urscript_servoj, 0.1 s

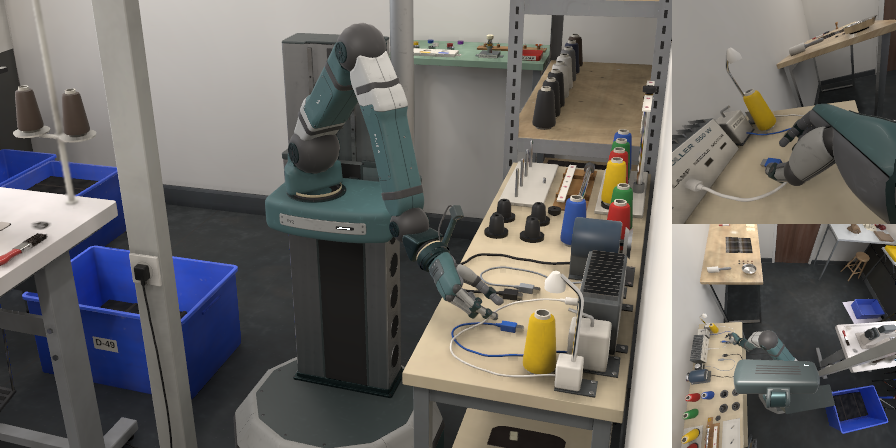R joints -52 33 126 -44 75, 394 487 823, -6 87 -49, 100 2 -7, 19, tips 15 23 124, 15 71 126, 7 43 74. Torso joints 490. Base. Camera 1762 750 1612, -84 -35 -41, -37 93 -4
servoj([-0.9076, 0.5736, 2.2064, -0.7647, 1.3048])
rq_move(206)
set_thumb([0.015, 0.023, 0.124])
set_index([0.015, 0.071, 0.126])
set_middle([0.007, 0.043, 0.074])
set_torso([0.490])
set_base([0.000, 0.000, 0.0000])

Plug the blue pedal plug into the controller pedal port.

servoj([-0.9178, 0.6193, 2.1727, -0.7767, 1.3054])
set_index([0.015, 0.070, 0.125])
set_middle([0.006, 0.044, 0.073])
set_base([0.000, 0.000, 0.0001])
